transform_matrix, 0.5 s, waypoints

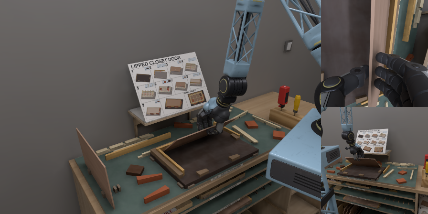R 577 -104 1029, 48 -13 -87, 84 -22 49, 6, tips 0 -18 176, 30 11 178, 0 11 177, -30 10 178. Base. Camera -25 807 1610, 64 -65 -40, -72 -69 -5
matrix: 0.253 0.842 0.477 0.577 0.968 -0.218 -0.128 -0.104 -0.004 0.494 -0.870 1.029; gripper: 0.006; thumb: 0.000 -0.018 0.176; index: 0.030 0.011 0.178; middle: 0.000 0.011 0.177; ring: -0.030 0.010 0.178
base: 0.000 0.000 0.000

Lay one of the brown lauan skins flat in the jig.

matrix: 0.255 0.839 0.480 0.545 0.967 -0.220 -0.129 -0.097 -0.003 0.497 -0.868 0.961; gripper: 0.027; thumb: 0.000 -0.031 0.175; index: 0.030 0.024 0.178; middle: 0.000 0.023 0.178; ring: -0.030 0.024 0.178
